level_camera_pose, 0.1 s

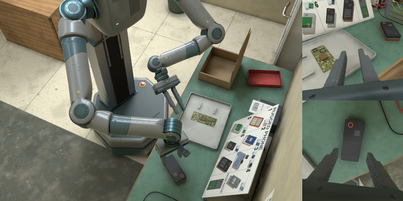R 35 1328 590, 1 100 -1, -88 0 -47, 68. L 84 1349 852, 45 41 -79, -84 -12 -54, 28. Camera 1428, -3 83 56, 100 4 0
R509832397501600499412500453068 L521837463545541421416488446028

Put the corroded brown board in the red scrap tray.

R505821401500600500412500453106 L526839462544557431422486439028
